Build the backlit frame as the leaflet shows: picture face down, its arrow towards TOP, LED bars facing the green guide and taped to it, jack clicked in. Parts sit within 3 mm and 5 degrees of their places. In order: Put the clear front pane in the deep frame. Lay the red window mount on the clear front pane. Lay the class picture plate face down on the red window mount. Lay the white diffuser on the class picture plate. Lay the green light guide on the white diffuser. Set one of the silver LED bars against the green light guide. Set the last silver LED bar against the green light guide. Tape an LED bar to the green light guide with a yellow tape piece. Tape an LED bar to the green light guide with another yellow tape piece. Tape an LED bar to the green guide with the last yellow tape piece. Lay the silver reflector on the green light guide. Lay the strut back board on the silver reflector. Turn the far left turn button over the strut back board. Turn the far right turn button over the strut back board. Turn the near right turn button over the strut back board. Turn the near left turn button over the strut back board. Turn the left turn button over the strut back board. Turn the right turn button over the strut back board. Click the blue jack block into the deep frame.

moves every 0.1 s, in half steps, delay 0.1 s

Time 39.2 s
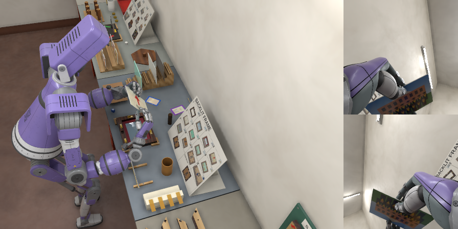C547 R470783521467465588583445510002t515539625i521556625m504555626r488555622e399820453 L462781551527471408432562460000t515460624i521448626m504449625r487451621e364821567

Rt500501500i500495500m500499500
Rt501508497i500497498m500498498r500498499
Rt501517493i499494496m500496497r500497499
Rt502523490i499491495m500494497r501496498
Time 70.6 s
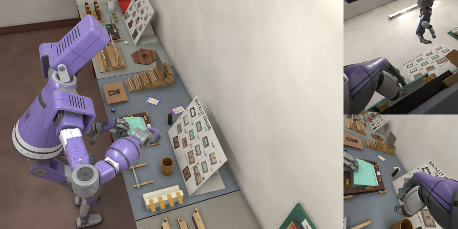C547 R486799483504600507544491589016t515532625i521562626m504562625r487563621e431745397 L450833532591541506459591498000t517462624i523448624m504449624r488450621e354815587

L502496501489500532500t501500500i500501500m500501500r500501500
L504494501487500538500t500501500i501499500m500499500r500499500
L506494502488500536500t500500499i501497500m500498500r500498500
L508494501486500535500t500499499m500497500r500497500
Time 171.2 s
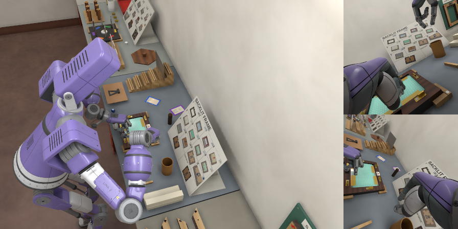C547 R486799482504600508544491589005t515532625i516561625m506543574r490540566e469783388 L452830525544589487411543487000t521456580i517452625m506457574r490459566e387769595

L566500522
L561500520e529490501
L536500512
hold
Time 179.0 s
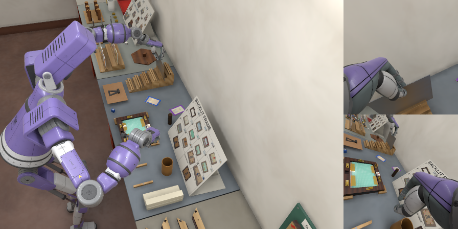C547 R486799482504600508545491589005t515532625i516561625m506543574r490540566e432769397 L493795648524595481407517469001t515463625i521447626m504445625r488447622e392745619

Lt500499500i500503499m500500499r500504500
Lt501492497i499508497m500501499r500505500
Lt502485494i499513496m500503498r500503498
Lt502480491i499514494m500504498r500504498
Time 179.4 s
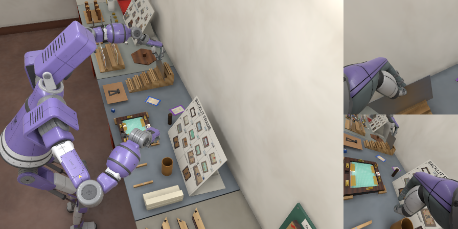C547 R486799482504600508545491589005t515532625i516561625m506543574r490540566e432769397 L493795648524595481407517469000t515461625i521449626m504448624r487449623e392745619

L501502498r501505498
Lt502480492i497514494m500504499r501504498
hold
hold
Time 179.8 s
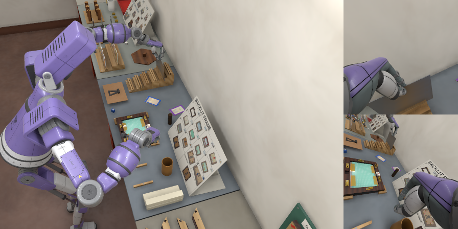C547 R485799482504600508545491589005t515532625i516561625m506543574r490540566e432769397 L493795648524595481407517469000t514461624i518449625m504449624r488449622e392745619

hold
hold
L498490499
L498476499
L497452501
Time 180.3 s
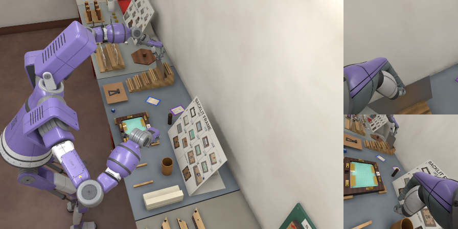C547 R486799482504600508545491589005t515532625i516561625m506543574r490540566e432769397 L493795647523595481406517469000t513461624i517449625m504449625r488449622e392744620

L493432496501498498500
L483456469507496498500i503515494m501503498r500502499
L475480441514496496500e436454521
L470492425518498491500e429458518
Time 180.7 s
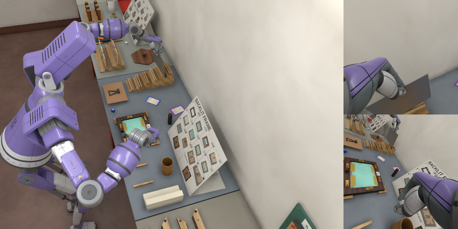C547 R486799482504600508545491589005t515532625i516561625m506543574r490540566e432769397 L490784641526596487408521468000t515461624i520449626m504449624r487450621e383736623

L464496417515498488500i499513495
L461502407511500485500
Re500498500 L464506406511502480500e443530513
L464510406511504478500e451544509
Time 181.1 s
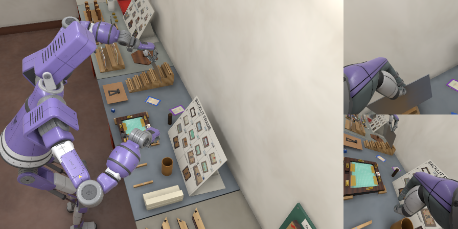C547 R485799482504600508545491589005t515532625i516561625m506543574r490540566e432769397 L482784622537593497411535471000t515461624i520449626m505449624r487450621e369736626

L462512403513504473500
L461514401514506469500
L460524398514506465500
L460530398513508462500
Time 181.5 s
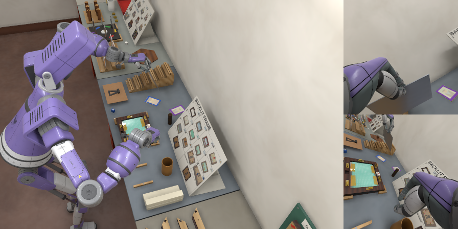C547 R485799482504600508545491589005t515532625i516561625m506543574r490540566e432768397 L475787604554584504419553477000t515461624i520449626m505449624r487450621e362743627

L462534403511508461500
L462538403510508463500e527546494
L462542403508508465500
L464542404507508466500
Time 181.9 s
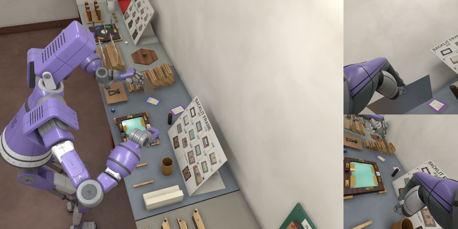C547 R485799482504600508545491589005t515532625i516561625m506543574r490540566e432769397 L466795580577563507438578487000t515461624i520449626m505449624r487450621e366756625

L464544404506508470500
L464542406502506473500
L464540406501504477500e553578461
L464540406501504479500e552578452
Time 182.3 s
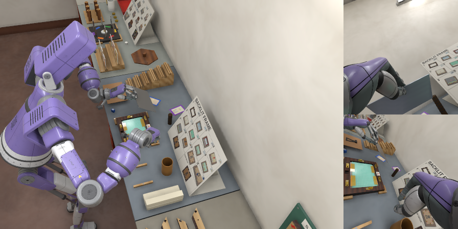C547 R485799482504600508545491589005t515532625i516561625m506543574r490540566e432769397 L458803559589546504455589491000t515461624i520449626m505449624r487450621e377773618

L466540406501504479500t501480492e544580445
L464540406500504481500e536582436
L462538405499504485500e529578432
L464536406496504486500e522574427
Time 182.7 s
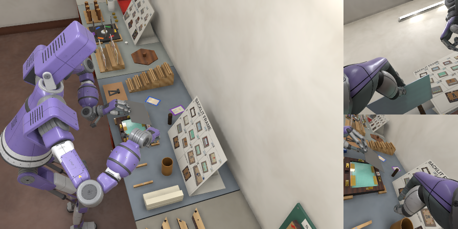C547 R486799482504600508545491589005t515532625i516561625m506543574r490540566e432769397 L450811539595533502468594492000t515461624i520449626m505449624r487450621e385791605

L476524437497504491500e511546447
L491510476
hold
hold
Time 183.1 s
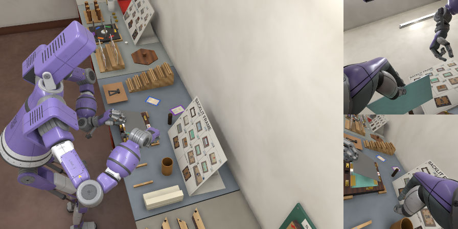C547 R485799482504600508545491589005t515532625i516561625m506543574r490540566e432768397 L447814530596529500472595491000t515461624i520449626m505449624r487450621e386797598

hold
hold
L505516504492496504500
L508532507487494508500
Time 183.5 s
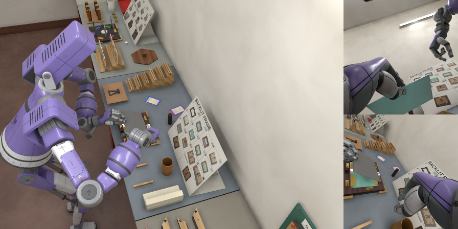C547 R485799482504600508545491589005t515532625i516561625m506543574r490540566e432768397 L448816531595530500470595488000t515461624i520449626m505449624r487450621e386798597

L507524504489496507500
hold
hold
hold
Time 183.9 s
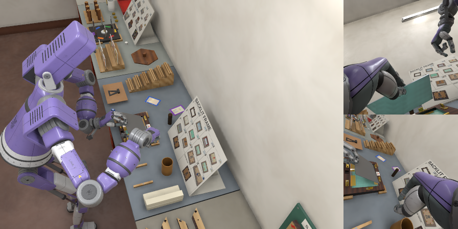C547 R486799482504600508545491589005t515532625i516561625m506543574r490540566e432768397 L448819531595533500468593483000t515461624i520449626m505449624r487450621e385799596

L498516499501500496500
L498532499503500492500
L497528508503500492500
L498516514506500496500
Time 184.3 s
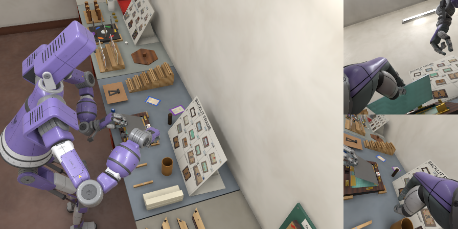C547 R486799482504600508545491589005t515532625i516561625m506543574r490540566e432768397 L448823532596529501472595484000t515461624i520449626m505449624r487450621e384801594

L502516507513500500500e484504503
L508522494520500504500e489508496
L504522493512500508500
L501518496501500509500
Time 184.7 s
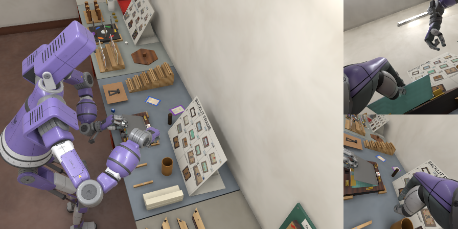C547 R485799482504600508545491589005t515532625i516561625m506543574r490540566e432768397 L449827532595531503470595494000t515461624i520449626m505449624r487450621e383802594

L499516497498500512500
L499516497496500511500m500504498
L499518497496500513500
L499516497496500511500
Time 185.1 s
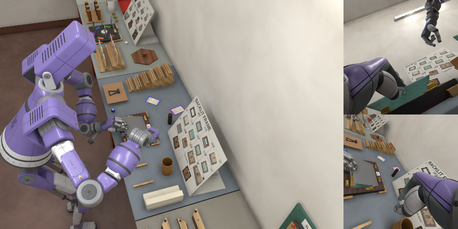C547 R485799482504600508545491589005t515532625i516561625m506543574r490540566e432768397 L449831531592539503461592492000t515462624i520450625m504449624r487450621e382802594

L500510500497500508500
hold
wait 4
L502498501
hold
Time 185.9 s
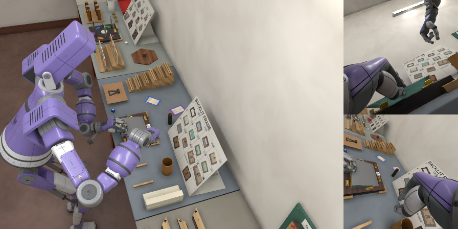C547 R485799482504600508545491589005t515532625i516561625m506543574r490540566e432768397 L448833531591542502459591491000t515462625i520450625m504449624r487450621e381802594

hold
hold
L504498501495500515500t500489496i500505498m500502499r500501500
L506496502490500530500t500499500i500499500m500501500r500501500
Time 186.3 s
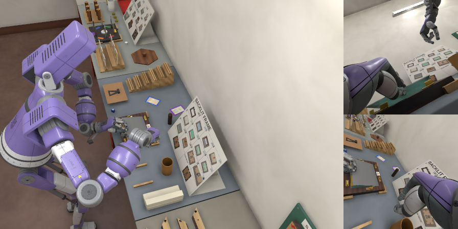C547 R485799482504600508545491589005t515532625i516561625m506543574r490540566e432768397 L449833531589546502455588489000t514463625i520451625m504449624r487450621e381802595

L506496502486500535500t500501500m500499500r500499500e504478525
L506496502486500535500i500497501m500498500r500498500
L508496503488500536500t500499499i500496501m500497500r500497500
L508496503487500538500t500500499i500495501m500496500r500496500
